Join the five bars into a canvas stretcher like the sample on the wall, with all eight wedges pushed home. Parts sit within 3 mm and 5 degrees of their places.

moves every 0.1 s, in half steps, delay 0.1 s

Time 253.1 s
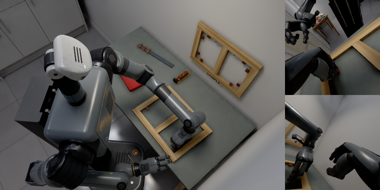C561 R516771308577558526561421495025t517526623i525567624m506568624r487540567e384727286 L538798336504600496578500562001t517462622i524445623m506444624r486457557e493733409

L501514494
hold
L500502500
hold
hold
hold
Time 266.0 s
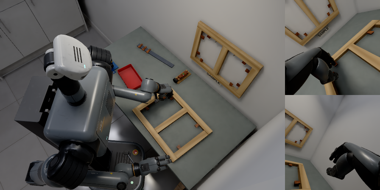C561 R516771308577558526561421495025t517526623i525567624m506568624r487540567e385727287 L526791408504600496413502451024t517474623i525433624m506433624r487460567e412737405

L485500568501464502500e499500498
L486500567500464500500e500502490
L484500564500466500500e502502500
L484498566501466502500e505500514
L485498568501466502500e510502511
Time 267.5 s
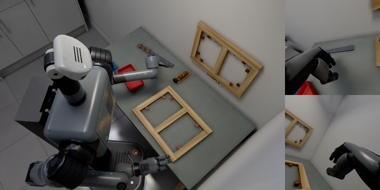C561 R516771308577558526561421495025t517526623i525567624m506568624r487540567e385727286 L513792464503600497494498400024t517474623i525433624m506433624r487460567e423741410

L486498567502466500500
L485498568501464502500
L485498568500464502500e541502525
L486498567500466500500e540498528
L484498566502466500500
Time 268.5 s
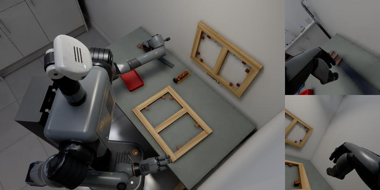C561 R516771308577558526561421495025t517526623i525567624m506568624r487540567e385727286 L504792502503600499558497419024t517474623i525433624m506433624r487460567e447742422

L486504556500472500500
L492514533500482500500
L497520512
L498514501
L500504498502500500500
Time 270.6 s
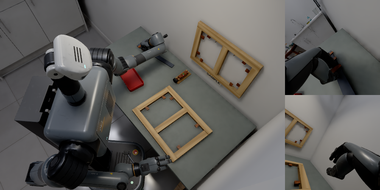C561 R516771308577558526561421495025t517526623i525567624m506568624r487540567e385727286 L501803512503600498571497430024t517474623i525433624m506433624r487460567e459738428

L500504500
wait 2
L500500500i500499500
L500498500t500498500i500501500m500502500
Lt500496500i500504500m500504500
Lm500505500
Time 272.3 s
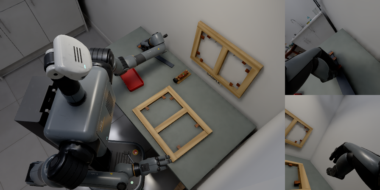C561 R516771308577558526561421495025t517526623i525567624m506568624r487540567e385727286 L501803512503600498571497430006t517465623i524442624m506443624r487460565e459738428

Li500501500r500500497
Lt500496499i500502499r500500497
Lt500495499m500503499r500500497
Lt500494498i500502499r500500497
hold
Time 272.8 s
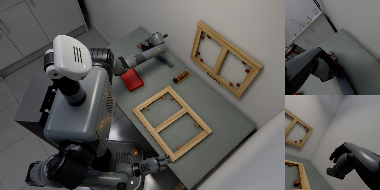C561 R516771307577558526561421495025t517526623i525567624m506568624r487540567e385727286 L501803512503600498571497430003t518464622i524444623m506444624r487460561e459738428

L500502500t500494498r500499498
L498500500r500499498
hold
L500496500r500499499
L500488500r500499499
L500468498r500499499e488498505
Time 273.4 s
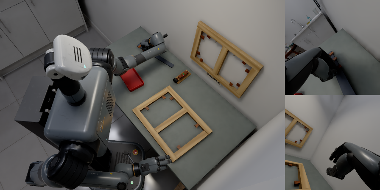C561 R516771308577558526561421495025t517526623i525567624m506568624r487540567e385727286 L501802512503600498571497430003t517463622i524445623m506443624r487458557e458738428

L504454491500502500500e481502502
L518464459500514500500e472514481
L531486423500524500500e464524460
L540498403500530500500
L541502399498534500500
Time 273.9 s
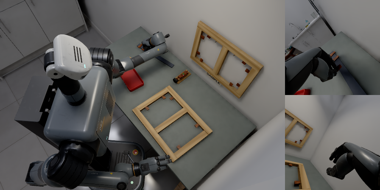C561 R516771308577558526561421495025t517526623i525567624m506568624r487540567e385727286 L505794503503600499564497424002t517463622i524445623m506443624r486457557e452741424

L541504399499534498500
L541504399499534498500
L541504399498534500500e469510466
L538502402500534500500
L538502402500532498500e475504475
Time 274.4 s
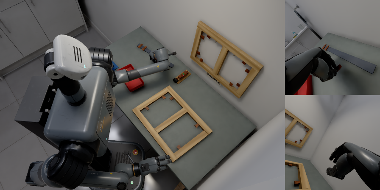C561 R516771308577558526561421495025t517526623i525567624m506568624r487540567e385727286 L516794475503600498536497407002t517463622i524445623m506443624r486457557e443745411

L539502400499532498500e474498496
L539504398499534498500e479496501
L538504402499534498500e487500493
L540504403499534498500e495502486
L541502401500534498500e501504486
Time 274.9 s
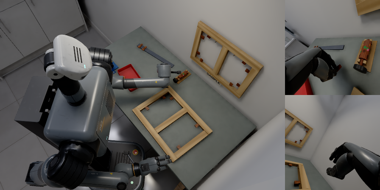C561 R516771308577558526561421495025t517526623i525567624m506568624r487540567e385727286 L527795447504600498505497400002t517463622i524445623m506443624r486457557e437746408

L541502401500532498500e507504487
L541502401499532498500e511504488
L541502401498534500500e516502502
L539502400500534498500e521502505
L540502403500534498500e523504497
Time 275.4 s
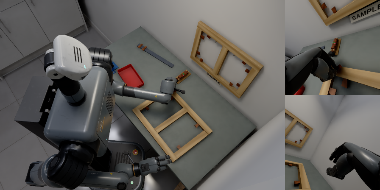C561 R516771308577558526561421495025t517526623i525567624m506568624r487540567e385727286 L539795419505600497473498404002t517463622i524445623m506443624r486457557e439746405

L540504403500532498500e527504490
L541502401500532498500e535502498
L540502403499534498500e539502499
L540502403499534498500e539504491
L540502405500532498500e541504483
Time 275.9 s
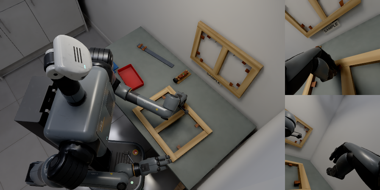C561 R516771307577558526561421495025t517526623i525567624m506568624r487540567e385727286 L550795391506600496444500417002t517463622i524445623m506443624r486457557e448747405

L540500403500534498500e544502480
L541500401500534498500e551498486
L540502403500532498500e561492496
L537504414499530498500e557492493
L524510446499520498500e533494492
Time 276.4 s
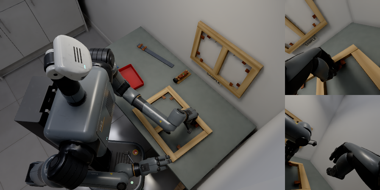C561 R516771307577558526561421495025t517526623i525567624m506568624r487540567e385727286 L561796364506600496421503439002t517463622i524445623m506443624r486457557e462747401

L508516477
L501512494498502500500
hold
hold
hold
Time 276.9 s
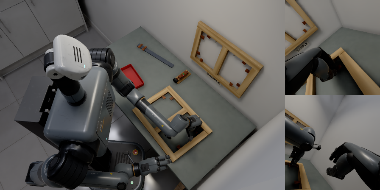C561 R516771308577558526561421495025t517526623i525567624m506568624r487540567e385727286 L565798356507600495415503447002t517463622i524445623m506443624r486457557e467746399

hold
L503502495501504502500
L509504490501508504500
L507510489
L503512495500504500500
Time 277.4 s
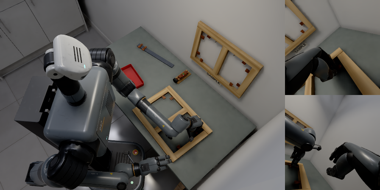C561 R516771308577558526561421495025t517526623i525567624m506568624r487540567e385727286 L566799354505600495414502450002t517463622i524445623m506443624r486457557e468746399

L500508500500502500500
L500502502
hold
hold
hold
L502500499
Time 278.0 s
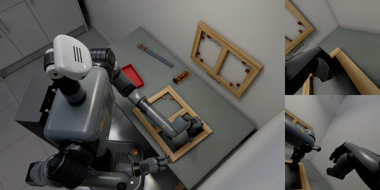C561 R516771308577558526561421495025t517526623i525567624m506568624r487540567e385727286 L566800354505600495413502450002t517463622i524445623m506443624r486457557e468746398

L503500495502500500500
L503502495
L501504496
L501502496e507498504
L503500497e512496509
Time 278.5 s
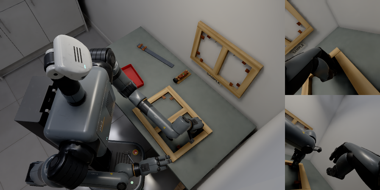C561 R516771308577558526561421495025t517526623i525567624m506568624r487540567e385727286 L566801353504600496413502450002t517463622i524445623m506443624r486457557e469746397

L505498497501500502500e519494507
L503498497505500505500e520494501
L503498495507500504500e520494495
L505498495507500504500
hold
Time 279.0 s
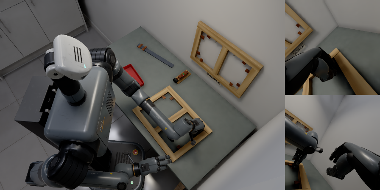C561 R516771308577558526561421495025t517526623i525567624m506568624r487540567e385727286 L567801352502600500413501451002t517463622i524445623m506443624r486457557e474744398

hold
hold
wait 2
L501500496
L501500494
L501498494
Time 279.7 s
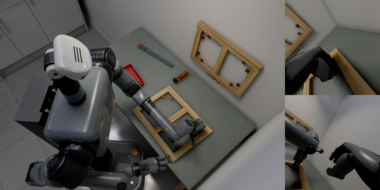C561 R516771308577558526561421495025t517526623i525567624m506568624r487540567e385727286 L568801351501600501413501451002t517463622i524445623m506443624r486457557e475744397

L501498496
L500500498t500498500i500499501m500502499r500501502
Lt500502501i500496502m500498500r500502506
Lt500505501i501494501m500495500r500501506
Lt500506501r500501506
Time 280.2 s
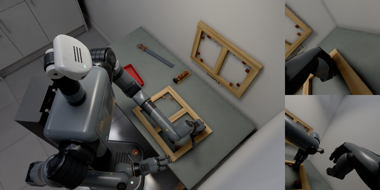C561 R516771308577558526561421495025t517526623i525567624m506568624r487540567e385727286 L568800350501600501413501451003t517463622i524443624m506443624r487459559e476744396

Li500497500r500501505
Lt500504500i500497500m500497500
Lt500503500i500496500m500497500r500500502
hold
hold
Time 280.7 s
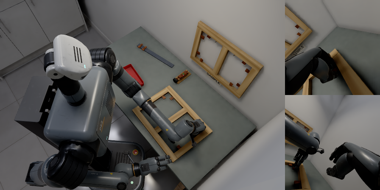C561 R516771308577558526561421495025t517526623i525567624m506568624r487540567e385727286 L568800350501600501413501451017t517470623i525437624m506436624r487460566e476744396

L500498500t500504500i500496500m500497500
L500484500501500502500i500495501m500496500
L500470498501502502500i500495501
L501466496500508500500t500507500i501493500m500493500
L500470498498516500500t500512500i501489500m500488500
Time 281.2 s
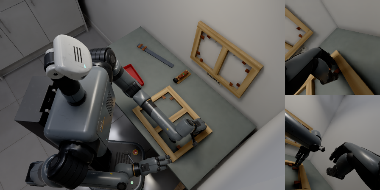C561 R516771308577558526561421495025t517526623i525567624m506568624r487540567e385727286 L568796350500600501412501452027t517474623i526430625m506432624r487460567e476744396

L500476498498524500500t500516500i501486500m500484500
L502482500498530500500t500518500i502484500m500483500
L502488499498534501500t500516500i501485500m500485500
L502494499498534501500
L503498497498532500500
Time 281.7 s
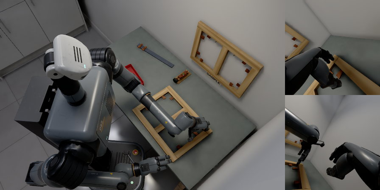C561 R516771308577558526561421495025t517526623i525567624m506568624r487540567e385727286 L568791350501600500403501477073t517498624i528408625m506408625r487460567e475743404

L501500496498532500500e504490536
L500500498498534500500
L502500500498534500500
L502500499496532499500
L502500499496532499500
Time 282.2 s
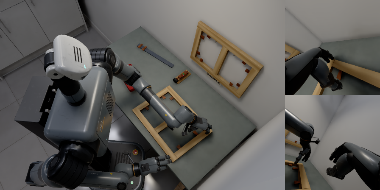C561 R516771308577558526561421495025t517526623i525567624m506568624r487540567e385727286 L569790349502600499400502508078t517501623i528406625m506406624r487460567e476740413

L502500499498534500500
L502500499498534500500
L502502499498532500500
L500502498498532500500
L502500499498532500500
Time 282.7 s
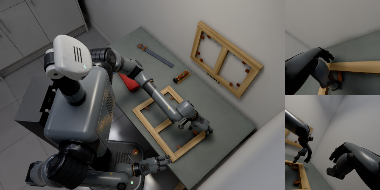C561 R516771308577558526561421495025t517526623i525567624m506568624r487540567e385727286 L569791348503600497408504539078t517501623i528406625m506406624r487460567e479736421

L502500499498532500500
L502502499498534500500e529468526
L502502499498534500500
L502508499498532500500
L500514498499532498500
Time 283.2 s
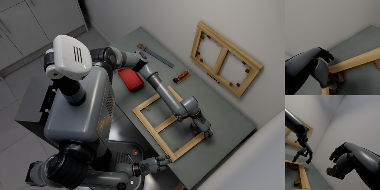C561 R516771308577558526561421495025t517526623i525567624m506568624r487540567e385727286 L570791347503600495425506566078t517501623i528406625m506406624r487460567e486728427

L500518498499534498500
L502518500500530500500
L502510500500518500500
hold
hold
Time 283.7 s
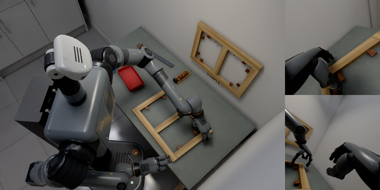C561 R517771308577558526561421495025t517526623i525567624m506568624r487540567e385727286 L570795347504600494444507582078t517501623i528406625m506406624r487460567e493722429

hold
hold
hold
L499512496
L498524491
L498530493500500498500
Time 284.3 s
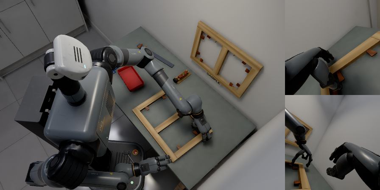C561 R516771308577558526561421495025t517526623i525567624m506568624r487540567e385727286 L570796347504600494443507582078t517501623i528406625m506406624r487460567e493722428

L499528498t500496500i500502500m500503500
L500520502t500491500i499508500m500509500
L500508500t500487500i499511500m500512500
Lt500487500i499511500m500512500
Lt500500501i500502500m500501500
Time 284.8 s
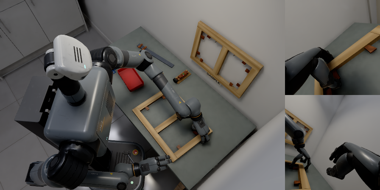C561 R516771308577558526561421495025t517526623i525567624m506568624r487540567e385727286 L570802346505600494443508582063t517493623i527413625m506413625r487460567e493724425

L500502498t500494500i500501500m500501500r500500499
L503502497t501481498i500506500m500507499r500500497
L503502497t503464492i499516498m500517496
L505500495t503464490i499518497m500518495r500500497
L503500495500500500500t504463489i498521496m500521494r500500497
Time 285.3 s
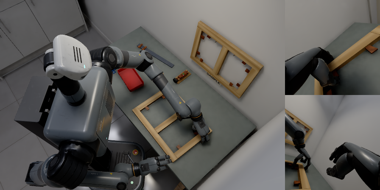C561 R516771308577558526561421495025t517526623i525567624m506568624r487540567e385727286 L570802345504600494443507582051t516486624i527418625m506418625r487460564e493724425

Lm500521495r500500497
Lt505463490r500500497
Lt505463490i499518497m500519495r500500497
Lt504466492i499517498m500517496
Lt504469493i499515498m500516496r500499498
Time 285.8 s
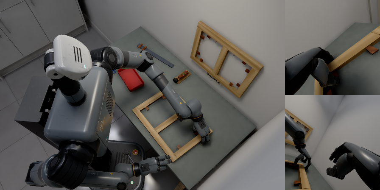C561 R516771308577558526561421495025t517526623i525567624m506568624r487540567e385727286 L571802345504600494443507582051t516486623i527419624m506419624r487460560e493725424

Lt504471494i499514499m500515497r500499498
Lt504472494i499513498m500514497
Lt504473495r500499499
R501498502502500499500 Lt504474495i499513498m500514497r500498499
R502496507502496499500 Lt503473495
R505492514505492497500
R507488522507490496500e508508494 Lt504470494i499514499m500515497
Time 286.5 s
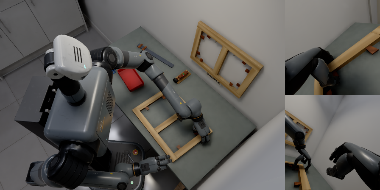C561 R517770308577557528560420495025t517526623i525567624m506568624r487540567e385728286 L571802345504600494444507582051t516487624i527419624m506419624r486457556e493724424

R507484531510486494500e512512495 Lt504469493i499515498
R509480537512480495500e515514487 L500500502m500515496e503496503
R508480543512476495500e519516482
R507476549514472495500e524518479 Lm500516496
R503476554516468496500e527522476 Lt504468493
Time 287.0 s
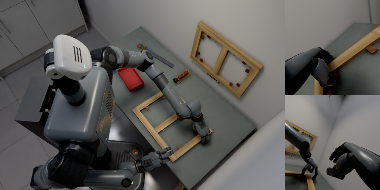C561 R519766318574550545557418497025t517526623i525567624m506568624r487540567e389731282 L571802345504600494444507582051t516487623i527419625m506419624r486457556e494724425

R500476560515464498500e531524475
R495478563514458501500e535524474
R491482562513456505500e538524470
R485486562510454511500e543524467 Lt504469493
R479490559505450514500e547522466
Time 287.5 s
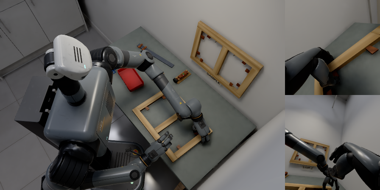C561 R517759336552541575557418506025t517526623i525567624m506568624r487540567e398738276 L571802345504600494444507582051t516487624i527419625m506419624r486457556e494724425

R475494553500450518500e552520465
R471500551494450523500e554518466
R468506546488452526500e558518465
R464512537480454530500e560514463
R465516526471458534500e560510463
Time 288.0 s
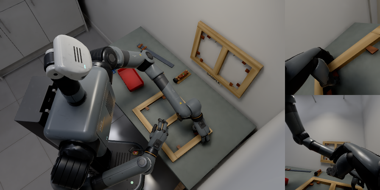C561 R508759351505549587562430536025t517526623i525567624m506568624r487540567e412743266 L571802345504600494444507582051t516487624i527419625m506419624r486457556e494724425

R467520517464466537500e562506464
R474526506456476535500e563502462
R483528494451484533500e564500464
R492526482447496530500e564496464
R505526472444508525500e564492466
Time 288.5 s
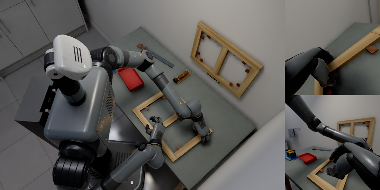C561 R499766353462570560563472572025t517526623i525567624m506568624r487540567e429745256 L571802345504600494444507582051t516487624i527419625m506419624r486457556e494724425

R516522467443518521500e563488468
R526514461445528513500e563484470
R533508457449536506500e561480470
R542500455453544499500e559478471
R546490454459548492500e558476473
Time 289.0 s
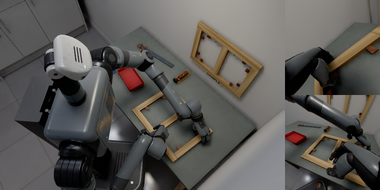C561 R504772342457586528578520559025t517526623i525567624m506568624r487540567e446741247 L571802345504600494444507582051t516487624i527419625m506419624r486457556e494724425

R548480454465552483500e554474474
R550470455473552477500e549472477
R551462459480552472500e546470478
R548456462489552470500e544470480
R544450463494548466500e540470481
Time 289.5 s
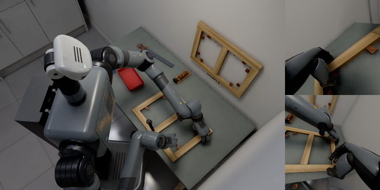C561 R518766329483597515598515509025t517526623i525567624m506568624r487540567e461733240 L571802345504600494444507582051t516487624i527419625m506419624r486457556e494724425

R541446467498544465500e535472482
R536446472505540464500e532472485
R529444474509536465500e528474486
R524446477508530467500e523476489
R519450482510524469500e521478491
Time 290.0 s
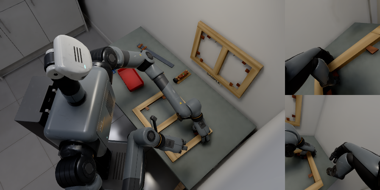C561 R530751320523596515593483468025t517526623i525567624m506568624r487540567e470725235 L571802345504600494444507582051t516487624i527419625m506419624r486457556e494724425

R514454485511520472500e518480492
R512460486510518476500e516482494
R509466490509514480500e514484495
R506474493508510483500e509490496
R503482495505506489500e505494497
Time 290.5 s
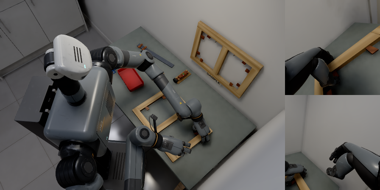C561 R535738316549585517578465449025t517526623i525567624m506568624r487540567e475720233 L571802345504600494444507582051t516487624i527419625m506419624r486457556e494724425

R501490496501504494500e502498499
Re502498499
hold
hold
hold
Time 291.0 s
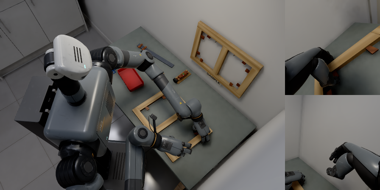C561 R536736315555582517574462445025t517526623i525567624m506568624r487540567e476719233 L571802345504600494444507582051t516487624i527419625m506419624r486457556e494724425

hold
hold
hold
hold
R500500502502498500500
Lt505469493
hold
hold
hold
Lt504469493
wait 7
Lt503475495i499512498m500512497
Lt501490499i500504500m500505499
Lt500501500i500499500m500499500
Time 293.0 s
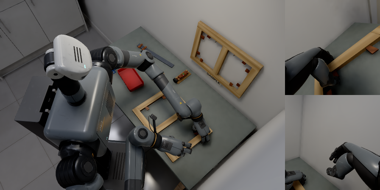C561 R536736315554582519575462446025t517526623i525567624m506568624r487540567e475719233 L571802345504600494444507582051t517487624i527419625m506419624r486457556e494724425

Lt500501500i500499500m500499500
Lt500501500i500498500m500498500
Lt500501500i500498500m500498500
Lt500505500i500495500m500495500r500501501
Lt501507500i500495500m500495500r500501505
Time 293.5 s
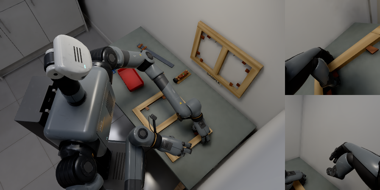C561 R536736315554582519575462446025t517526623i525567624m506568624r487540567e475719233 L571802345504600494443507582057t516490624i527416625m506416624r486457556e494724425

Lt500504500i500498500m500497500r500503506
L500494500t500502500i500499500m500498500r500502507
L500468500i500499500r500501505
L500442502500498500500t500496500i500503500m500503500r500500504
L494448517500488500500t500491500i499509500m500509500
